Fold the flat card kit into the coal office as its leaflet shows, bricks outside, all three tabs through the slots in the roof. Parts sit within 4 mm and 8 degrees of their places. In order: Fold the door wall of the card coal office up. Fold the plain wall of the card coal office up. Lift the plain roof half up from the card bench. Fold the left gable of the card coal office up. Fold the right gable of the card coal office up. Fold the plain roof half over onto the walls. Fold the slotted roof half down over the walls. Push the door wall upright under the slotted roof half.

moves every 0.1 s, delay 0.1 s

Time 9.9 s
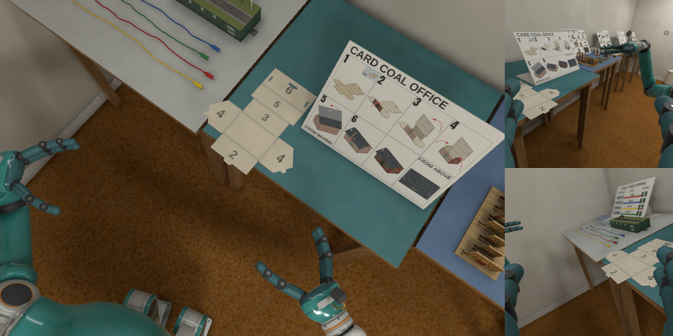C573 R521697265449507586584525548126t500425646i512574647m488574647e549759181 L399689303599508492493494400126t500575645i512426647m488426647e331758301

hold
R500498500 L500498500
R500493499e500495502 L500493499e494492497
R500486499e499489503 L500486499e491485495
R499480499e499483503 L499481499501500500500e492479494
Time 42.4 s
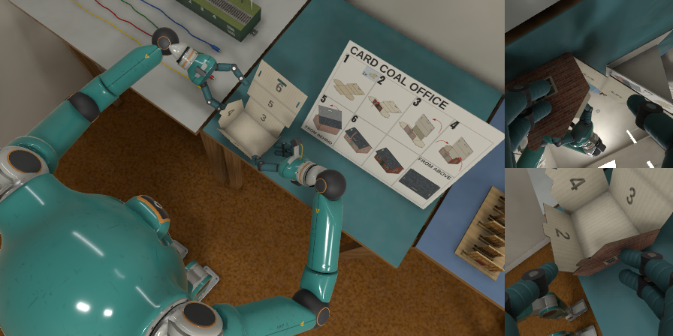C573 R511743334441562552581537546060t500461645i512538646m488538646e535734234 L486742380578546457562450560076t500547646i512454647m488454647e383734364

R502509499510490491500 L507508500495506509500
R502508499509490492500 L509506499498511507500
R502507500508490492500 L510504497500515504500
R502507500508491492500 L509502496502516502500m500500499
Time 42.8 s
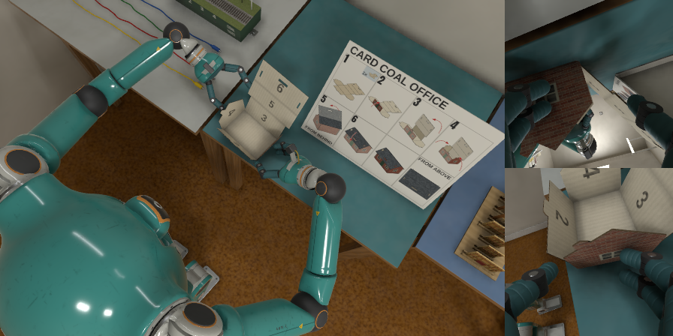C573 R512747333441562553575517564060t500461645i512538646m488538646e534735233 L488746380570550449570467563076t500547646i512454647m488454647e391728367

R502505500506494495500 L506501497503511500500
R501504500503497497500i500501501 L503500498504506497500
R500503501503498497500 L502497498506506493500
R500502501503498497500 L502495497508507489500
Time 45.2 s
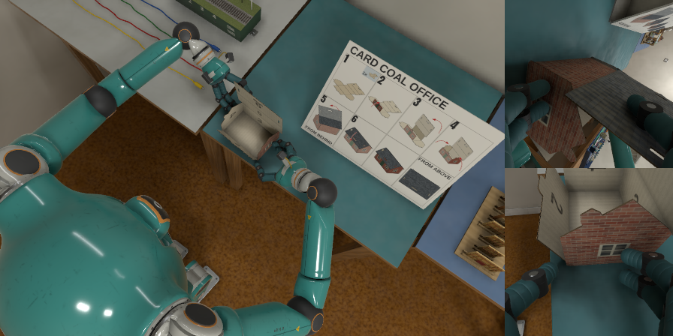C573 R512752335448562559570491571060t500461645i512539646m488538646e532738230 L492741372564548440553416489077t500547646i512454647m488452646e396728366

R495500503502501500500i500499501 L502501496501501496500m500506501
R494501503503502501500i500499501 L501501495502501494500
R494502502503504501500i500499502 L501500494504502492500m500506501
R493502503504506501500e489511494 L501500493506503490500m500506501
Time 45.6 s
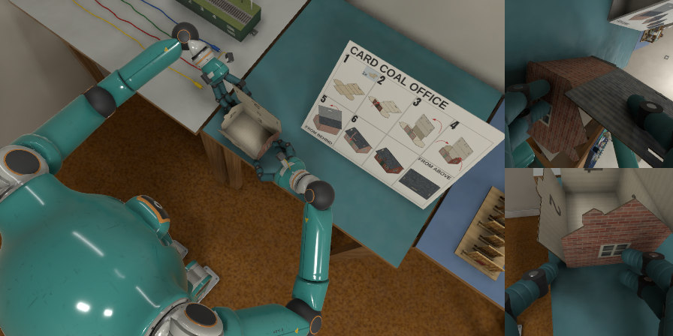C573 R511752335450560562573490568061t500461645i512540646m488538646e531739228 L492741371564548440550414485077t500547646i512454647m488453646e395729365

R493502503504506502500i500498501e487512494 L500499493508503489500
R492501503504507503500i500496501 L500499492509504488500m500505501
R491501504503508503500 L499499492509505486500t500496500i500504500
R490501505503510504500i500495500 L498501492510505486500t500492500i500507500m500507501
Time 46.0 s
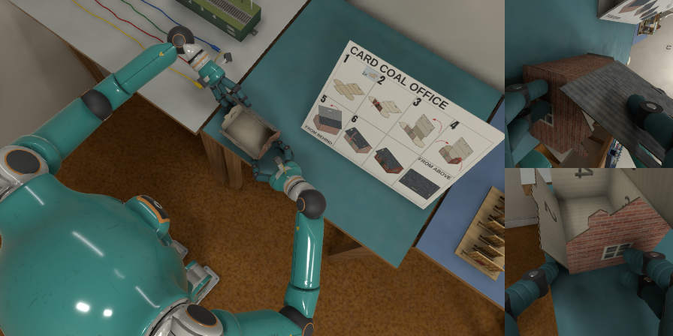C573 R510753336457555571581488558061t500461645i512541647m488538646e526744224 L491740370567547443537412471078t500547646i512452647m488453646e392732364

R490501505503511505500i500494500 L498502491511505486500t500488499i500511500m500510500
R490501506503512506500i500493500 L498503491511505486500t500491499
R490501506504512506500i500492500 L499503492510505486500t500497500i500509500m500507500
R489501506504512506500i500491500 L499503492510505487500t500498500i500510500m500508500
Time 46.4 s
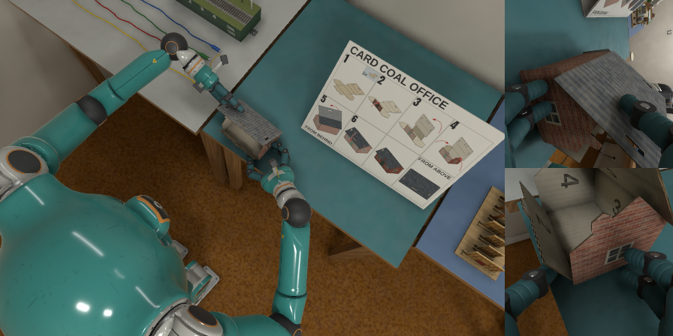C573 R508753337468549581591492540062t500461645i512542647m488538646e519750220 L489741368572545447519414453068t500539645i512452647m488455646e387736362

R490501507503511506500i500490500 L500504492509505489500t500499500i500509500m500506501
R491502507503509505500i500489499 L500504493508504490500t500501500i500508500
R493503506502507505500t500501500i500495500m500499500 L501505493506504491500m500503501
R494502506501505504500t500505500m500497500 L502506493504504494500i500505500
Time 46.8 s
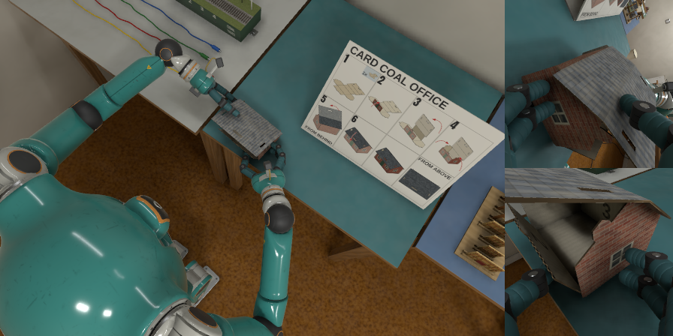C573 R506752338480543588597497523062t500461645i512543647m488538646e508756218 L487741367575543450506420441066t500539645i512454646m488458646e383739359

R495502505501503503500t500506499m500496500 L502505493503504496500t500499500
Lt500499500m500501500
L503503494500502498500
Lt500499500
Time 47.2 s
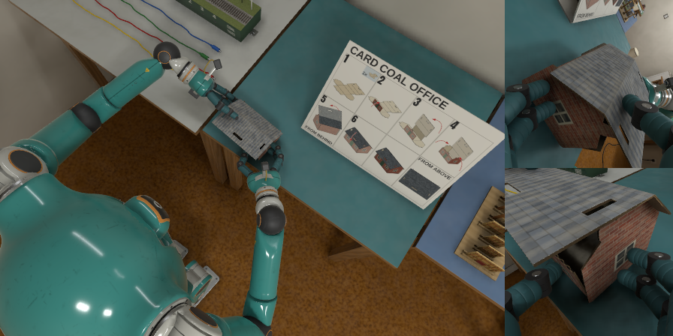C573 R505753339487539591599501514058t500465645i512545646m488536646e502759218 L487742366577541451499424435069t500542645i512454646m488459646e382740358

Rt500500501i500495500m500498500 Lm500501501
Rt500498501i500496500m500499500 L502503495
R497500503500499501500m500500501 L502504495501503498500t500499500
R497501503500500501500t500498500i500496500 L501505494503503496500i500505500e502506494
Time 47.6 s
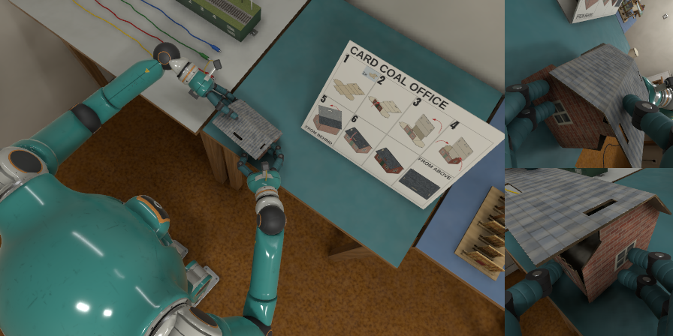C573 R505753339487539591599501514059t500465645i512545646m488536646e502759218 L487742366577541451498425434069t500542645i512454646m488458646e382740358

R497501503500500501500t500498500i500496500 L500506494506504494500e500508492
R497500503501501501500m500499500 L499507494508505493500
R497500503501502501500 L499507494508505492500
R497500503501502501500t500503499i500494500m500496499 L499507495508504492500
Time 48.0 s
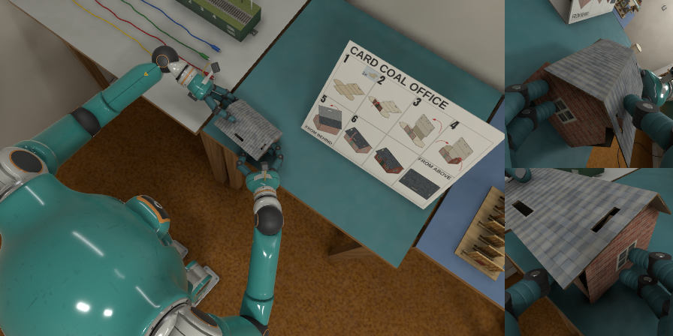C573 R505753339489539592599502510062t500463645i512546646m488538647e500760218 L486744365578540452489433427070t500543645i512453646m488459646e381742356

Rt500504499i500492500m500495499 L499507495508504493500
R498499503501500500500 L499507496508504493500
R497499503501500501500m500495500 L500507496508504493500
R497500503501501501500t500502500i500494500m500496500 L500508497508504494500
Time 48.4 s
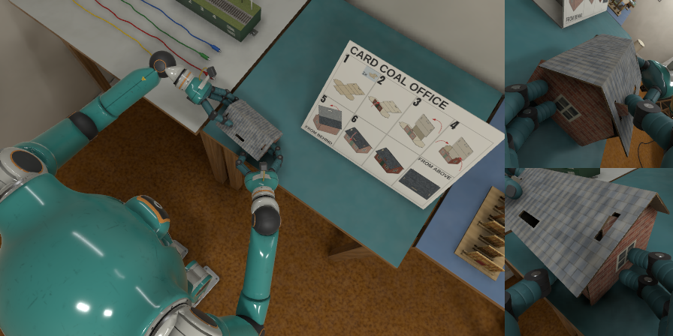C573 R504753340492538592600503508060t500464645i512545646m488538646e497761219 L485745365580537454480445419072t500545645i512453646m488459647e379744354

R497500504501502501500t500501500m500497500 L500510497508504495500
R497500504501502502500t500500501i500495500 L500511497508504495500
R497501504501502502500m500497500e490504505 L500511497507503496500
R498501505t500499500i500496500m500497500e490504505 L501511498505503498500
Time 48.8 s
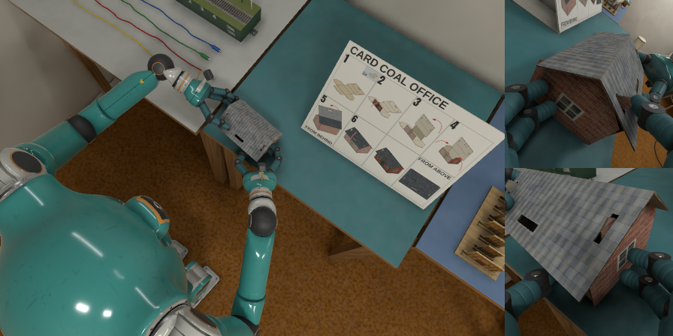C573 R504753340495537593600503504060t500464645i512545646m488539646e494761219 L484746364582536455473454415076t500549645i512453646m488460647e378746352

R499501505500501501500e495502505 L501512498
L501510498503502500500
Rt500502501i500495501m500495500
Rt500504500i500494500m500494499 L502510498
Rm500494500
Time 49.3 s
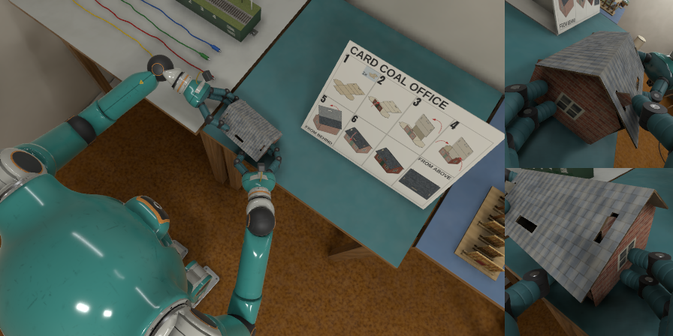C573 R504753340496536593600504502061t500463645i512545646m488539646e492762219 L484746364582534455471457414078t500551645i512452646m488460647e377746352

Ri500493500 L502508498500501503500
R498500505500501501500t500503500m500495500 L502505498497501505500
R498500505501502501500t500502500i500494500 L503503499496501506500
R498500505501502500500t500501500 L503502499496501505500
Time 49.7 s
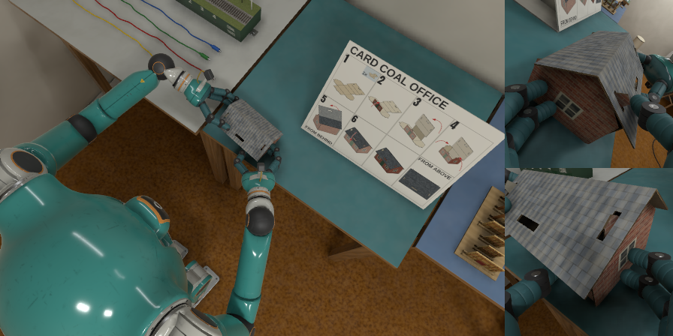C573 R504753340497536593600505501060t500464645i512545646m488539646e491763220 L484747365581536454473452416075t500547645i512452646m488459647e378746352

R498499504500502500500i500495500m500496500 L502499497497501503500
Rt500499500i500496500m500497500 Lt500498500
Rm500498500
R498500502t500498500i500497500 L502501497499501500500
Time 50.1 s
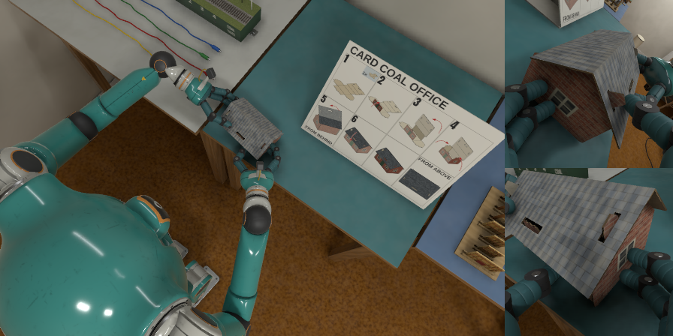C573 R504753341500536593600505498060t500464645i512545646m488538646e488763221 L484746365580538453476449418071t500543645i512452646m488458647e379744354

hold
Rt500500501i500496500m500497500
Rt500504500i500494500m500495500 L501502497
R498500502500500500500i500493500 L501503497501502499500
Rm500494500 L500504497503503498500
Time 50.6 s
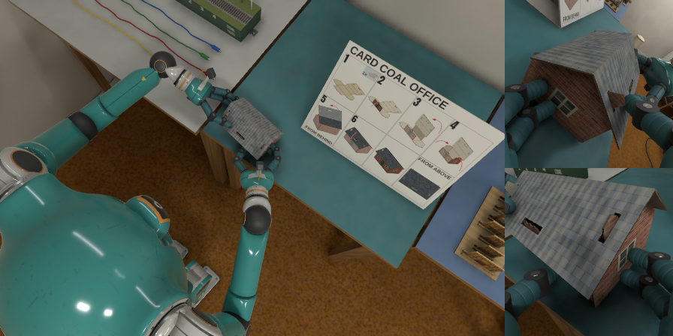C573 R504753341500536593600505498061t500463645i512545646m488539646e488763221 L484746365580538453476449418071t500543645i512452646m488458647e379744354

R497500502501501500500m500495500 L500506498505505496500
Rt500501500i500495500m500496500 L499507498507506494500
R497500503500501500500t500499500i500496500m500497500 L499508498508506494500
L499509499508506495500
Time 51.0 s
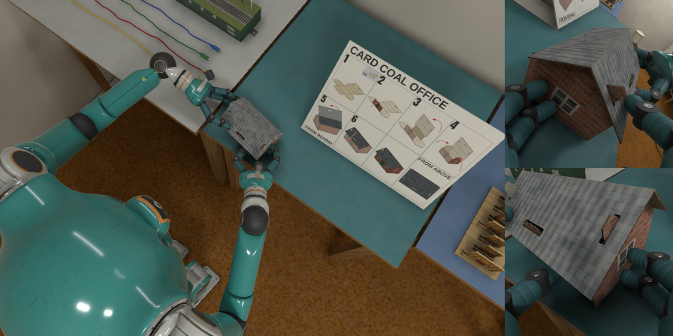C573 R504753341503536593600504495060t500464645i512545646m488538646e486764221 L484747365580537452470456416071t500543645i512452646m488459647e378745353

Ri500497500m500498500 L499509499507505496500
L500508498505504497500
Rt500501500
Ri500496500m500497500 L501507498
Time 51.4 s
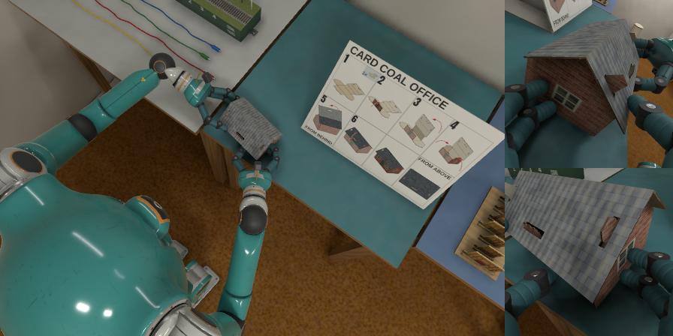C573 R503753341504536593600504494061t500463645i512545646m488539646e485764221 L483749365580536452461469413074t500547645i512452646m488459647e378745353

Rt500502500i500495500m500496500
hold
Rt500501500i500497500m500497500
R500501501500496501500i500499500m500499500 L501504499496499504500t500499500i500503501m500496500e504501498
R502501499500494501500t500499500i500501500m500501500 L501502500491497507500t500507501i500495501m500488500
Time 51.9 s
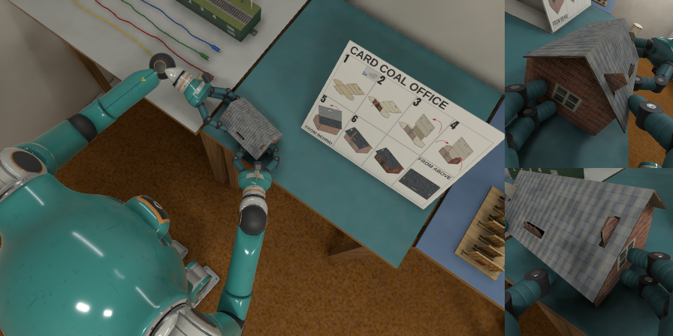C573 R503753341504536593600504494061t500463645i512545646m488539646e485764221 L483749365580535451461469413075t500547645i512452646m488459647e378745353

R504500497t500497500i500502500m500502500 L499501502494498505500t500513501i500489501m500483500
R505499494500498500500t500495500i500503500m500504500 L495499505t500512500i500488500m500486500
R507497488t500487500i500509500m500510500 L488496509i500493499
R510494481t500486500i500509500m500511500 L482493512
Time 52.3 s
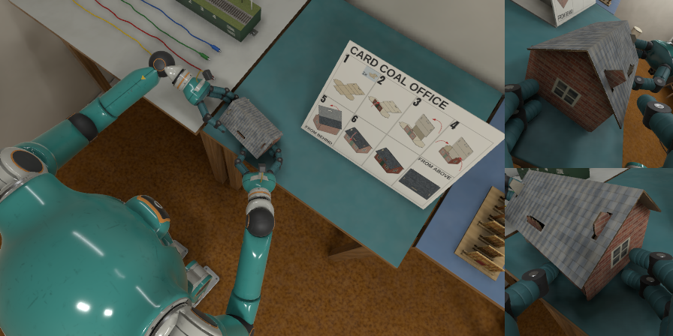C573 R505752339498536593600505500067t500460645i512547646m488541646e491763219 L482749366579536451466459415099t500559646i512442647m488443647e378745353

R512487474499499500500i500504500 L475486515500500502500
R513481469497499500500i500499500e517492480 L469479518501500504500
R512476470494498500500e524490487 L470474517504500505500
R511472473491497500500e534486494 L474472515505500507500
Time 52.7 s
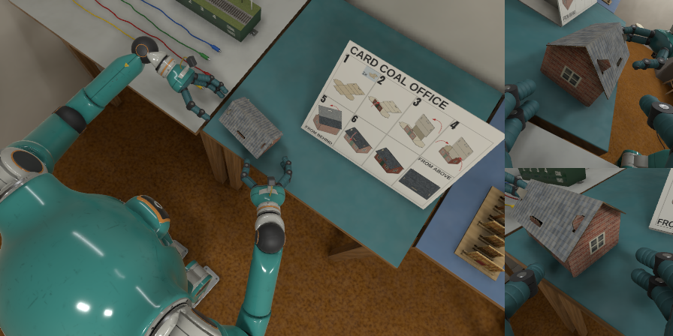C573 R511746327497539592600505501087t500448645i512553646m488551646e497760210 L470741373578540452468459414102t500560646i512441646m488442647e371741357

R511467473489496499500e543480500 L476469514505500509500
R511467474488496499500 L477469512506500510500
R508474480490496500500 L482475509505500508500
R505481486493497500500 L488483506503501505500
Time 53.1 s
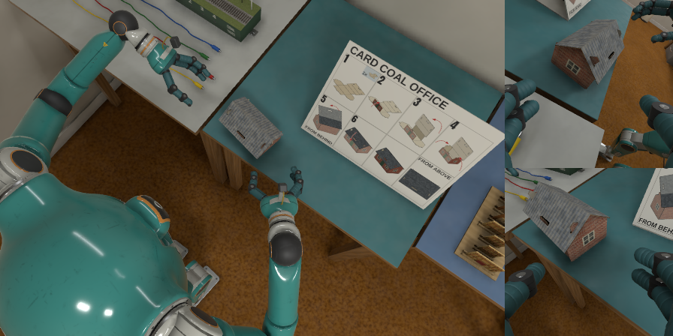C573 R515732315493553584600504506087t500447645i512552646m488551646e514752210 L459728379571554456473463411102t500560646i512441646m488442647e364731365

R503490493496499500500 L494492503501501503500
hold
L500500500500500500500
hold
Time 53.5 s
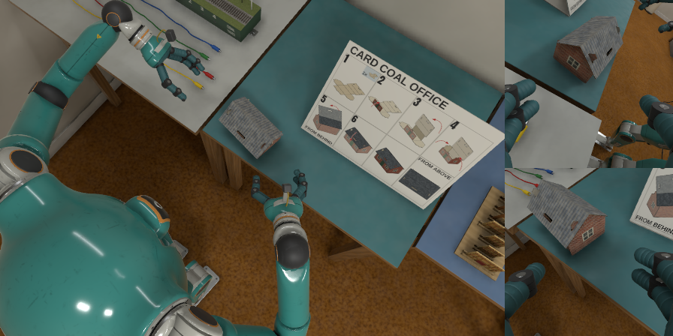C573 R516729312492557581600504507087t500447645i512552646m488551646e521747211 L457725380569558456474464411102t500560646i512441646m488442647e363726368

hold
hold
hold
hold
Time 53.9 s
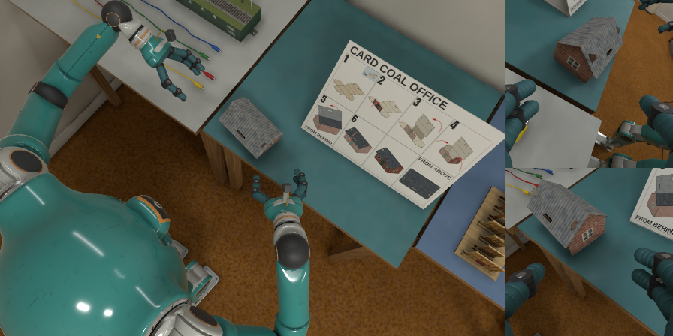C573 R516729312492557581600504507087t500447645i512552646m488551646e521747211 L457725380569558456474464411102t500560646i512441646m488442647e363726368

hold
hold
hold
hold
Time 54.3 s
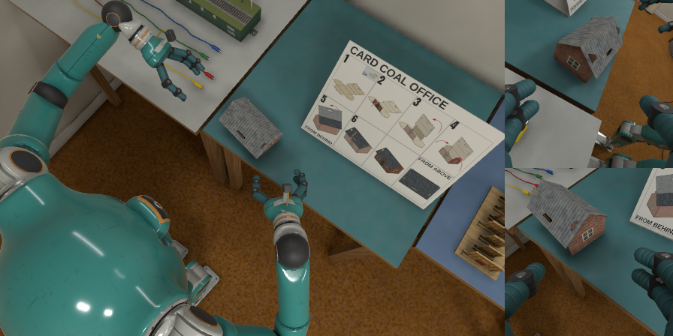C573 R516729312492557581600504507087t500447645i512552646m488551646e521747211 L457725380569558456474464411102t500560646i512441646m488442647e363726368

done
